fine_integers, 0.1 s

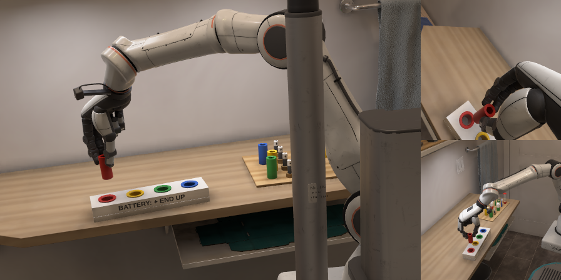R 496 561 152, 0 -1 -100, 83 56 -1, 18, tips 21 46 176, 34 87 178, 9 85 177, -15 61 79, -31 60 72. Camera -914 320 639, 95 -2 -31, -4 -100 -8
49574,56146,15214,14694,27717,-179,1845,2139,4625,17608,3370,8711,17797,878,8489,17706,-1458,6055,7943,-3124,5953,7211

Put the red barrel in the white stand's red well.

49134,56860,13202,14493,27923,-64,402,2301,5702,17302,3233,7987,17588,870,8136,17557,-1483,6026,7973,-3061,5945,7205
